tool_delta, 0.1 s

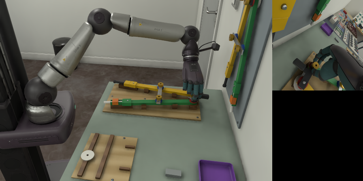R 226 528 778, 0 100 0, 5 0 -100, 19, tips 15 29 124, 24 63 125, 7 62 125, -10 40 66, -22 39 60. Base. Camera 593, 0 54 84, 100 1 0

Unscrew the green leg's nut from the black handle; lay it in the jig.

R499497501501500463483t501511497i499495498m499497498r500500497l501500497 B500500500
